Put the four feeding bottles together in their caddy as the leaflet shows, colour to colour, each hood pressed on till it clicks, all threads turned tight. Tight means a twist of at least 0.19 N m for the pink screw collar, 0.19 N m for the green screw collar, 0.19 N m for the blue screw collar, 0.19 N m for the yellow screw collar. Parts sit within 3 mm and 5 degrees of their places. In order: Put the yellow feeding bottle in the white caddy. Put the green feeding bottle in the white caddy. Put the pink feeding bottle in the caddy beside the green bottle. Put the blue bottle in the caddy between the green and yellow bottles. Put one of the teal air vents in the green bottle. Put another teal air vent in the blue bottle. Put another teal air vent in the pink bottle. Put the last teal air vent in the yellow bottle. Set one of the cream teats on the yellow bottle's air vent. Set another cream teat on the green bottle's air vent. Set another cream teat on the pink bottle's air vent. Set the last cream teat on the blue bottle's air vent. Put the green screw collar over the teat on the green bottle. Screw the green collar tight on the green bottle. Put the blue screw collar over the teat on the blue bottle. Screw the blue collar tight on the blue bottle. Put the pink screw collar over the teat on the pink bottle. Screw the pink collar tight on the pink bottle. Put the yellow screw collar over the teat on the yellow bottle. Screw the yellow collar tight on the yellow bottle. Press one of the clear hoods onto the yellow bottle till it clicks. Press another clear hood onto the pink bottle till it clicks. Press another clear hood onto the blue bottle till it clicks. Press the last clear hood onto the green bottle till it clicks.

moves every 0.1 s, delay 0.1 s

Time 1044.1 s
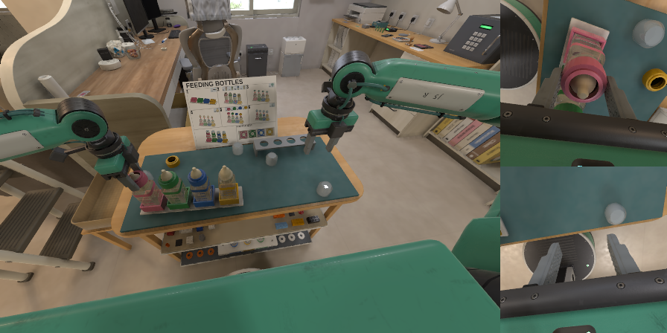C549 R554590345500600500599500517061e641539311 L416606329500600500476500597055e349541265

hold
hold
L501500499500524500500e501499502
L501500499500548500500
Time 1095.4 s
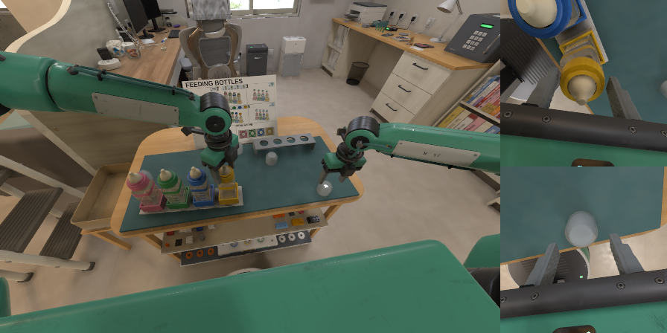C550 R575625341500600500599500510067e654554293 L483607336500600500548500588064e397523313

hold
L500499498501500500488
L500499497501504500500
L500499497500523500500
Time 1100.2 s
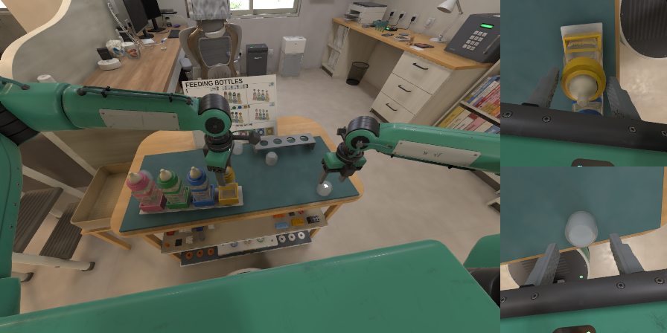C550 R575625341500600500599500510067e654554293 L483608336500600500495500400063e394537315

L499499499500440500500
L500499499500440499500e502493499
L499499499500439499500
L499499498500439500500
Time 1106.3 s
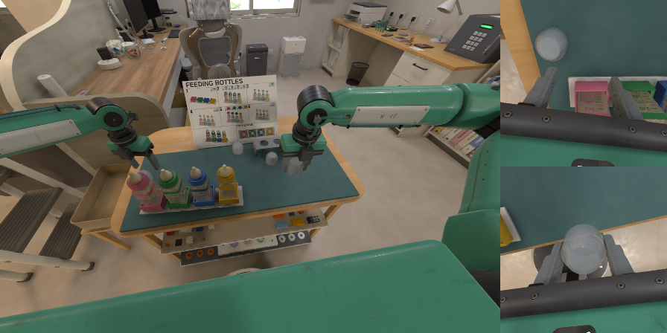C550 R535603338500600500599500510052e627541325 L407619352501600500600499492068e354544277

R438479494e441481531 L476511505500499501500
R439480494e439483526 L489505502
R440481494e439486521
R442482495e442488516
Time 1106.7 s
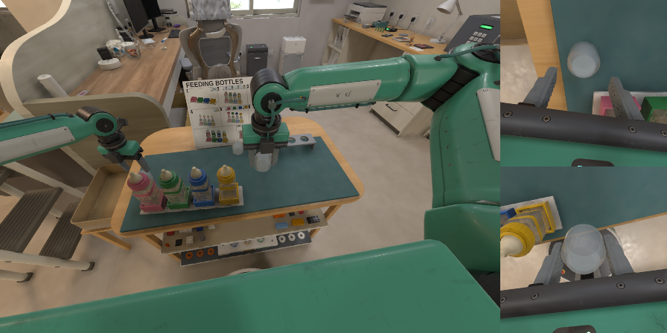C550 R509595336501600500599499510052e602533338 L395625354500600500600500494068e352547274

R445485495e445491512
R460493496e460495507
R475500497
R490502499
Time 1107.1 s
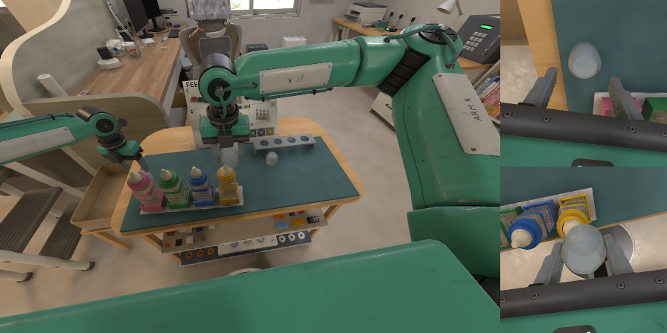C550 R487589334501600500599499510052e580528343 L395625354500600500600500494068e353547274

R498501500
hold
hold
hold
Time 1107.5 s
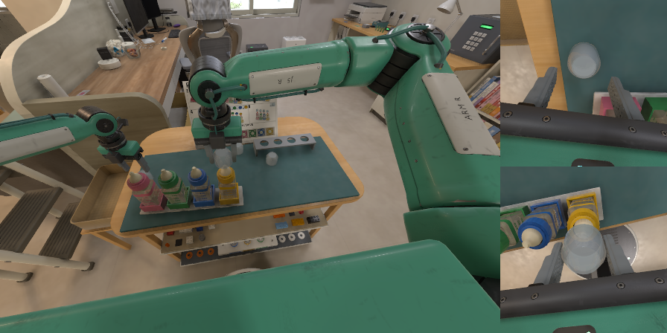C550 R484590334500600500599500510052e576528344 L395625354500600500600500494068e352547274

hold
R502499499 L502498499
R503499499
L502498499
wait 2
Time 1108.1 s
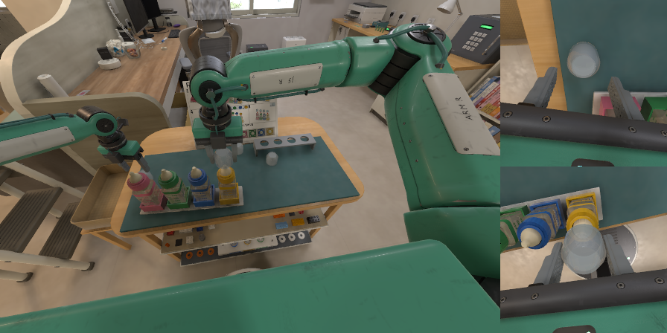C550 R484590334500600500599500510052e577528344 L396625354500600500600500494068e352547274

R500509499
R499519499
R500526499
R500525500
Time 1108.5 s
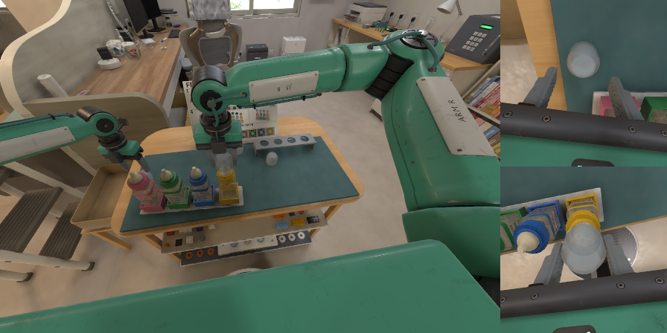C550 R484595334500600500599500510052e576530344 L396625354500600500600500494068e352547274

R501519499
R501511499
R501507499
R501507499
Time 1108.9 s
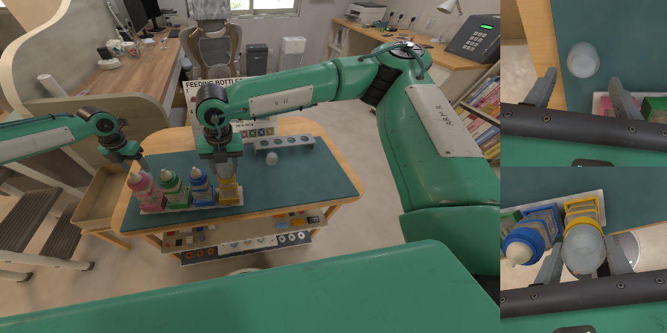C550 R484602334500600500599500510052e576535346 L396625354500600500600500494068e352547274

R501509499
R501511499500500500500
R501512500
hold
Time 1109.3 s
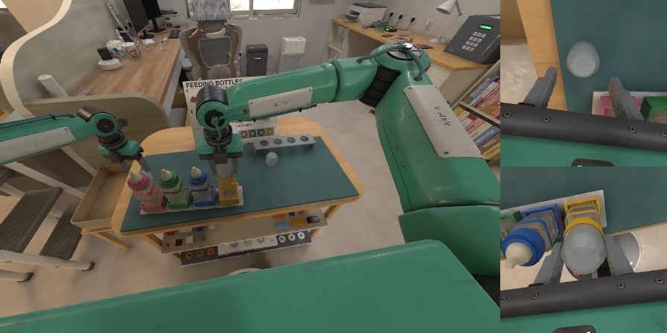C549 R483603334500600501599500510052e575536346 L396625354500600500600500494068e352547275

hold
hold
R502505499500500500515 L500508500
R502500499 L500518501
R501498499 L500527500
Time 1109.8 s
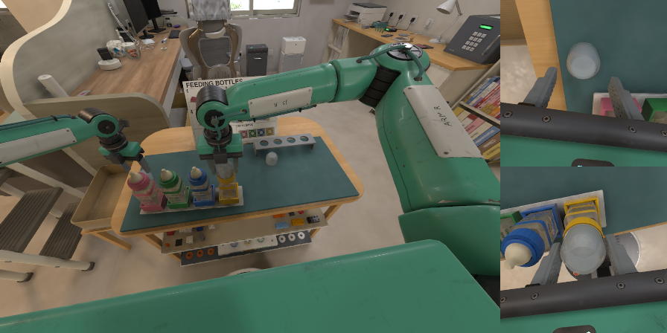C549 R484603334500600501599500510067e575536346 L395628354500600500600500494068e352548275

R501493498 L500528499
R501486498e501491498 L501525498
R501477499e502487497 L501519499
R502472500e502485496 L501510500
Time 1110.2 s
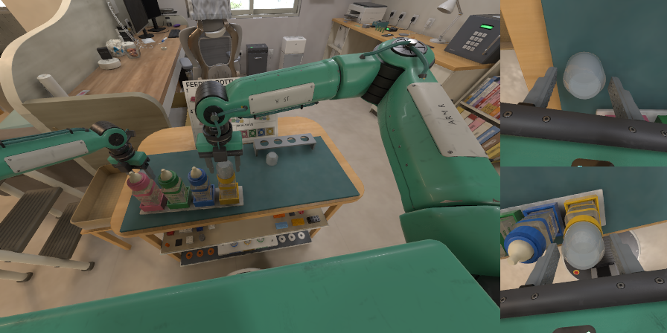C550 R484599334500600501599500510067e576534345 L395639354500600500600500493068e353552276

R505472502 L500502500501500500472
R514477512
R524482523
R534488534
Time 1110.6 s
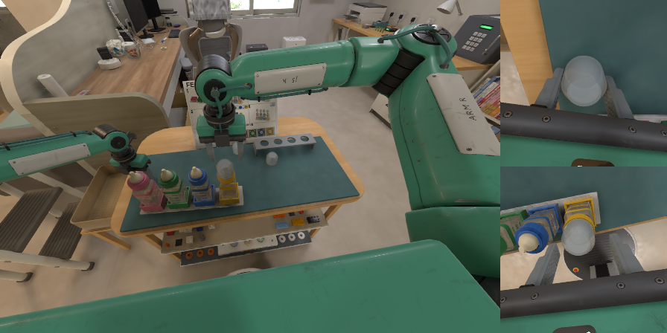C549 R487589338500600501599500510067e579528344 L395641354500600500600500493051e353554277

R541495541 L502497499
R541510541 L501488499
R539526539e531519495 L501476498e499490498
R535537535e525522496 L505462493e497484494
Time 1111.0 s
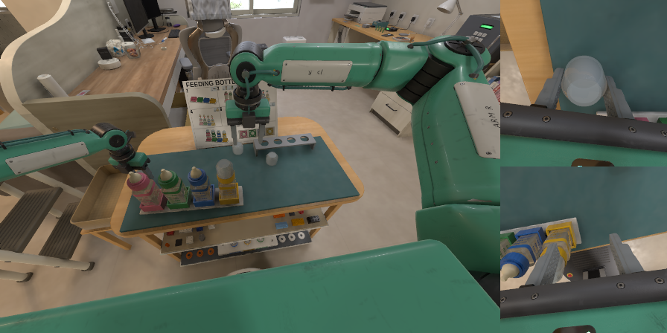C550 R503590354500600500599500510067e594532341 L395638354500600501600500494051e353553276

R533542533e521525497 L510452488e496482490
R532545532500500500500e518526497 L514445483e496481489
R531545531 L516444480e497481489
R530543529 L517444479e498482490
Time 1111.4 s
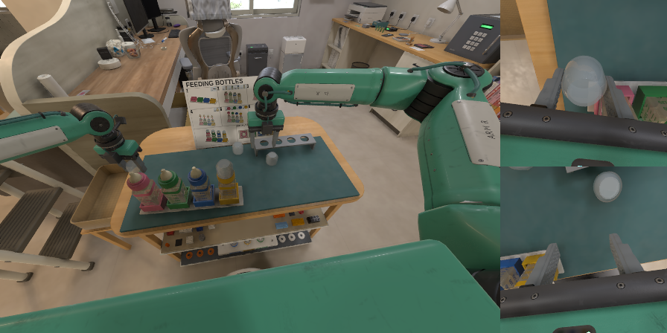C550 R516608368500600500599500510067e604542339 L399618349500600501600500494051e351546271

R527539527 L517444478e499482491
R521530521 L518445477e500482492
R514519514 L520450474e501482493
R507509506 L524467470
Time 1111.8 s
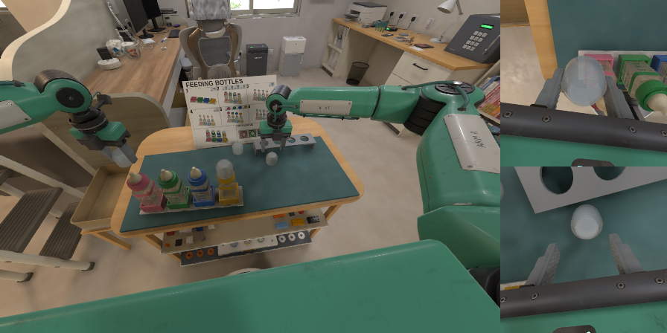C550 R526623379500600500599500510067e608550338 L406595340500600501600500494051e350538266

L526485467
L522499473499500500500
L515505481
L508505490
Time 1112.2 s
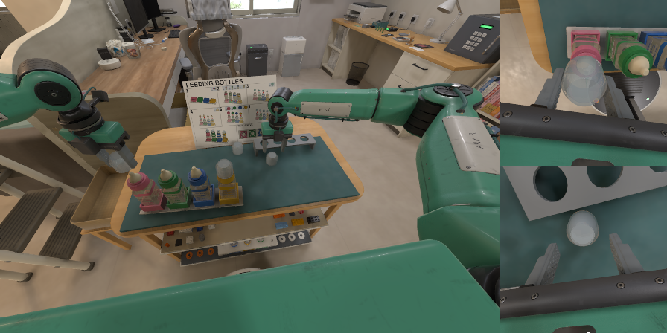C549 R527625380500600500599500510067e609551338 L416589329500600501600500494051e349535263

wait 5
R500499499
hold
hold
R500499500
hold
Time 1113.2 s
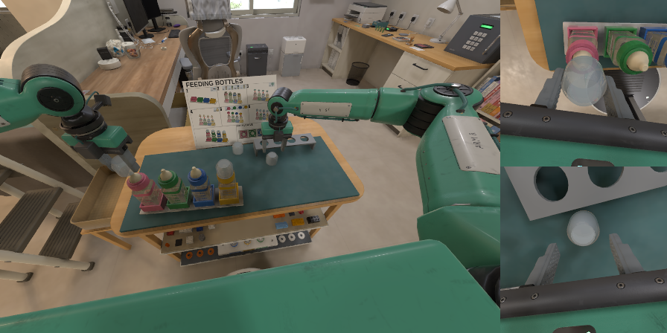C550 R527625380500600500599500510067e609551338 L417590328500600500600500494051e349535263

R500499499 L501501499
L500509498
L499517498
L499523498
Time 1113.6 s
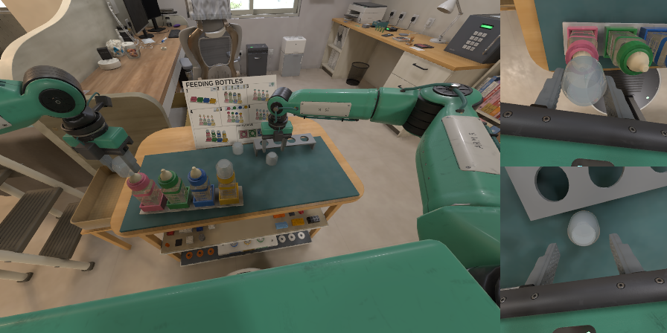C550 R527625380500600500599500510067e609551338 L417592328500600500600500494051e349536263

L500524499
L501518499
L500511499
L500507499
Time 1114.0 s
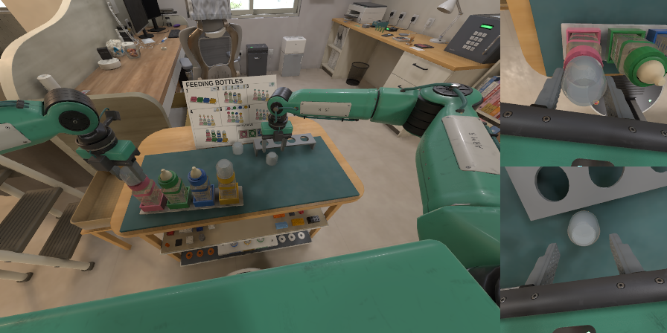C550 R527625380500600500599500510067e609551338 L417601327500600500600500494051e349540263

L500509499e501501503
L500512499e501501503
L500514498
L500515498
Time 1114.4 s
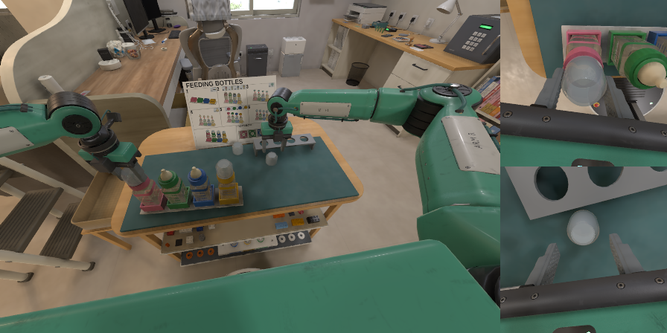C549 R527625380499600500599500510067e608551339 L416602328499600502600501494051e348539264

hold
L501512499
hold
hold
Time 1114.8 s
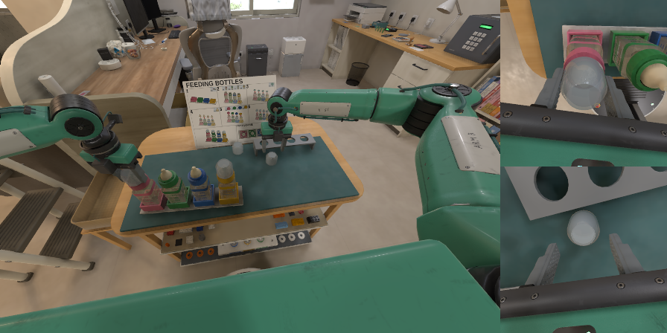C549 R527625380500600500599500510067e608551339 L416603328498600502600502494051e348540264

L501511498
L501512498
L501513498
hold
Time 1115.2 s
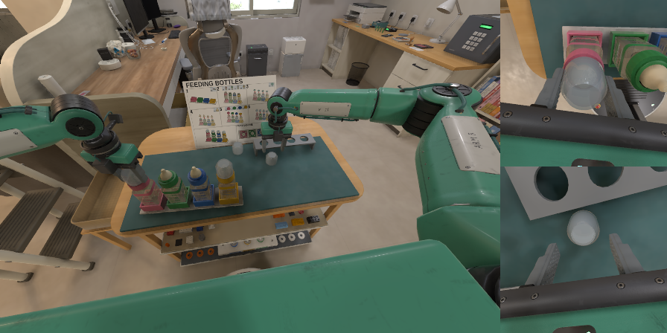C549 R527625380500600500599500510067e608551339 L416603328498600502600502494051e348540265

hold
L501515498
L501516498
hold
L500516498
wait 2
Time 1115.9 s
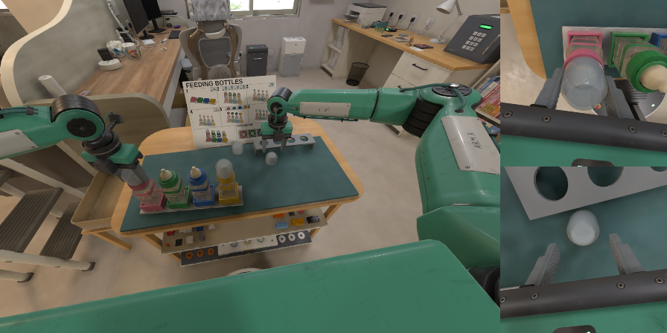C549 R527625381499600500599500510067e608551339 L416603328498600502600502494051e348540265

L501511498
L501506498
L501502498
L501497498
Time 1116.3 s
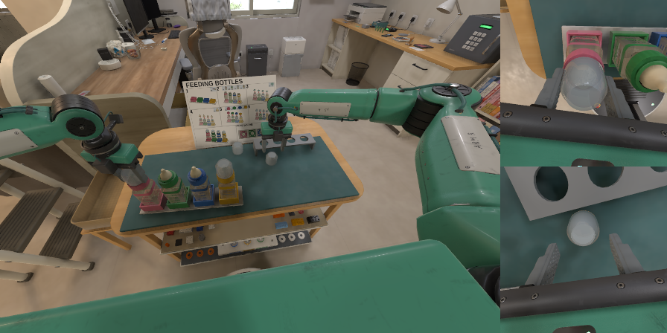C549 R527625380500600500599500510067e608551339 L416603328499600501600501494051e348540264

L501492498
L500488498
L500487498
L501489499
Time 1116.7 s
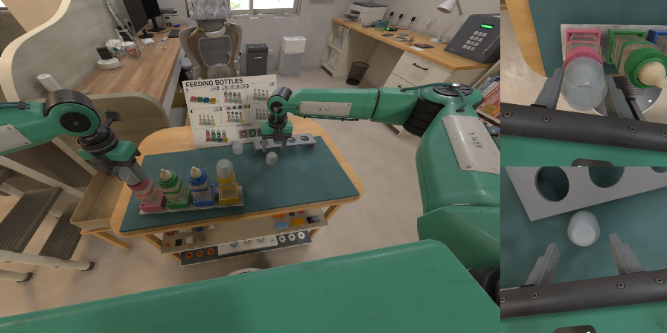C550 R527624380500600500599500510067e609551338 L416601327500600500600500494051e349539263

L501493499
hold
hold
hold
